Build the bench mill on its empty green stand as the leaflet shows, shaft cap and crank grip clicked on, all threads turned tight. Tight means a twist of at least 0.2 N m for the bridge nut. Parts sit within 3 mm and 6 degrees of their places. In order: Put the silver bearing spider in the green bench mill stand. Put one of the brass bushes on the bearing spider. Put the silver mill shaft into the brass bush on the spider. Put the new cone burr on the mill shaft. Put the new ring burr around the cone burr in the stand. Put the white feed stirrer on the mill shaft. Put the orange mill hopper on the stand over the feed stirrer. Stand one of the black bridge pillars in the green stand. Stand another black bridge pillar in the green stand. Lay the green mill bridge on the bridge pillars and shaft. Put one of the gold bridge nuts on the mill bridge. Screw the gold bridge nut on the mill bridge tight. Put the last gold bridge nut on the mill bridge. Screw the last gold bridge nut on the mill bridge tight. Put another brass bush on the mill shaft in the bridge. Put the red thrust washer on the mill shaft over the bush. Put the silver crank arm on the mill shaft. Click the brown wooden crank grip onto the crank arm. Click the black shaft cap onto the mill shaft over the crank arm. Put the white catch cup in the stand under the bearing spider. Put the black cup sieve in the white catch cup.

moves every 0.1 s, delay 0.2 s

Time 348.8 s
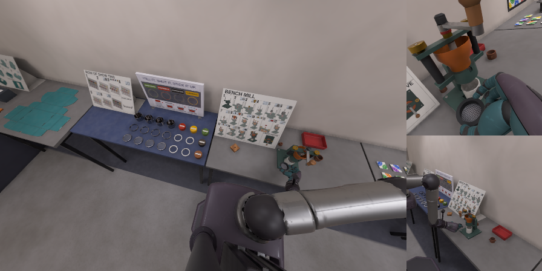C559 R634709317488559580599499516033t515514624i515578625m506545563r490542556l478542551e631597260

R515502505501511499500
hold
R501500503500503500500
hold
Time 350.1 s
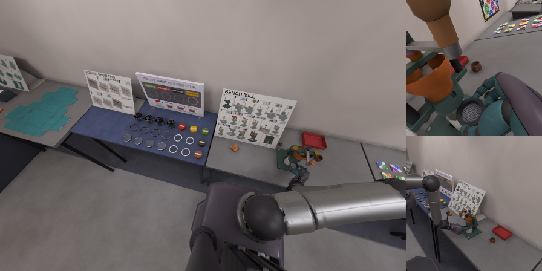C559 R647709320504554584600498496033t514514624i515579625m506545563r490542556l478542551e632600261

R503500517
R503499513
R502501509
R501503505499500500500
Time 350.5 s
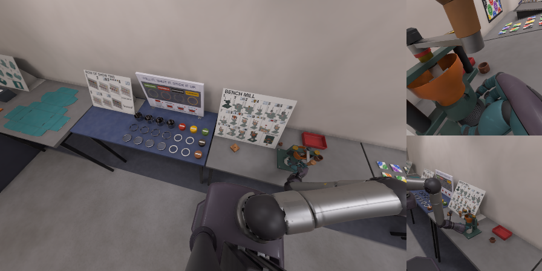C559 R649709328505549587600497496033t514514624i515579625m506545563r490543556l478542551e632603263

R500504502497500500500
R498503500494500501500t501509499
R498503500491500502500
R499502501488500503500
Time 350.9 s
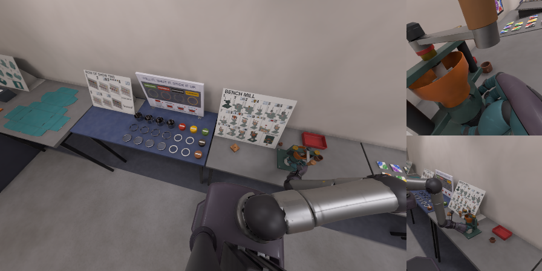C559 R650710330505550587600497496033t514514624i515579625m506545563r490543556l478542551e632604265

R500503502489500503500
R500502502491500502500e496487509
R499502501
R499500500497500501500
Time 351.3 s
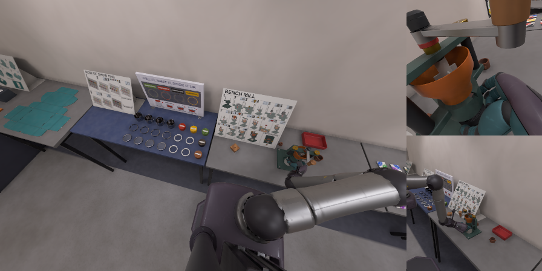C559 R650711331503559580600499497033t514514624i515579625m506545563r490543556l478542551e630599269

hold
R499499500
hold
hold
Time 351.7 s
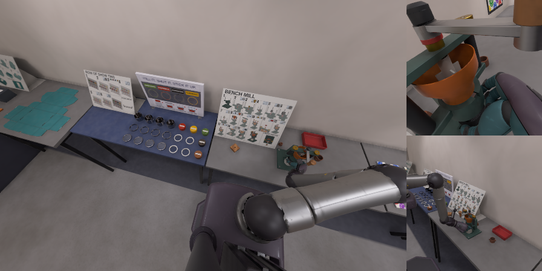C559 R650712331502563577600501496033t514514624i515579625m506545563r490543556l478542551e630598270

Rt501504500i501495500
Rt500499500i500499500
Rt500498500i500502500
Rt500496500i500504500
Rt500493500i500509500m500499503r500499502l500499501
Ri500507500m500499507r500497503l501497503
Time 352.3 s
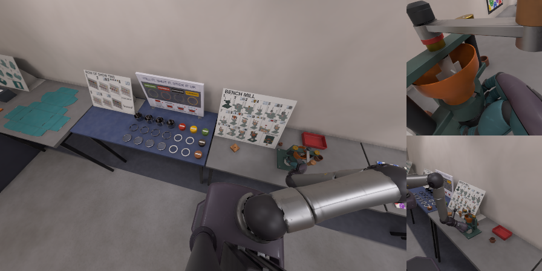C559 R650712331502563577600501497035t514512624i515580625m506545563r490543556l478542551e630597270

Rt501497500m500498507r500498506l500499504
Rm500500507r500499504l500499503
R498499495m500500505r500500503l500501504
R496499486r500500502l501499504
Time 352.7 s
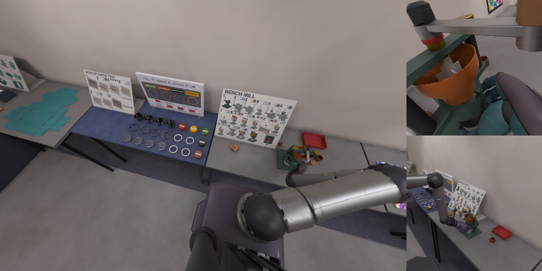C559 R650712331502563577600501497044t515506624i515588625m506543570r490540561l478540554e630597270

R493499476t500488500i500511500m500500502r500500502l501499504
R491498469r500500502
R490496462i500508500r500500502e503498478
R487494455r500500502e503496472
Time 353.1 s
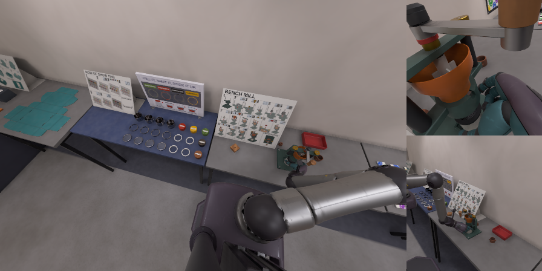C559 R649712328502564577600501497049t515503624i515591626m506543574r490540563l479539558e630597268

R487493453e503494469
R488493458e502494472
R491495470
hold
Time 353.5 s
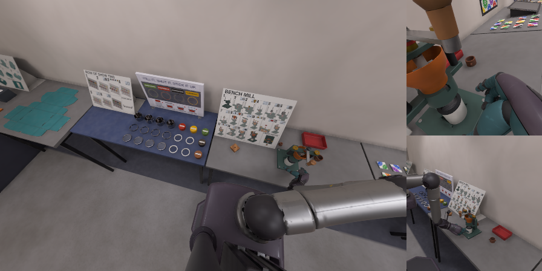C559 R645711314502563577600501496062t515494624i515599626m506543574r490540566l479539560e631596261

R497499493
R499499498
hold
hold
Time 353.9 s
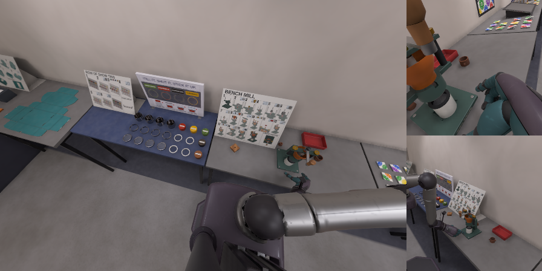C559 R643710307502563577600501497062t515494624i515599626m506543574r490540566l479539560e631595256

hold
hold
hold
hold
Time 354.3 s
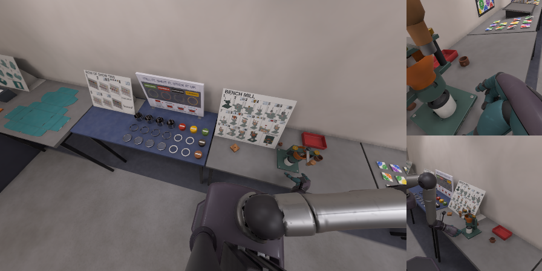C559 R643710307502563577600501497062t515494624i515599626m506543574r490540566l479539560e631595256

hold
hold
hold
hold
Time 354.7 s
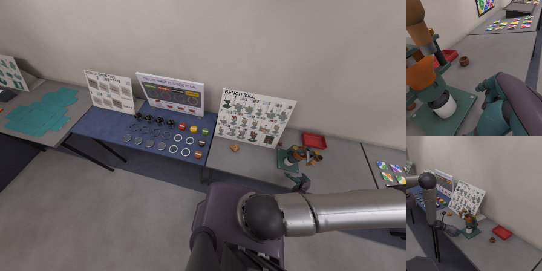C559 R643710307502563577600501497062t515494624i515599626m506543574r490540566l479539560e631595256

done
